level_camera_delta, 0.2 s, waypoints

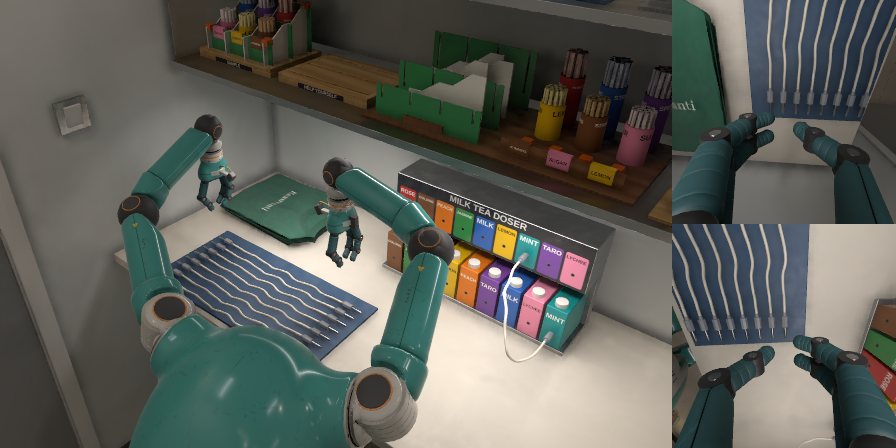R 18 890 1196, 6 100 -4, 62 -1 78, 20, tips 0 -19 146, 12 18 147, -12 18 147. L -340 884 1448, -3 100 5, -64 2 -77, 20, tips 0 19 146, 12 -18 147, -12 -18 146. Base. Camera 1060, 0 55 83, 100 0 0

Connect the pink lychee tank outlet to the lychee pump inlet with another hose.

R502536501500500500499t500500500i500500500m500500500 L516532520500500500499t500500500i500500500m500500500 B500500500
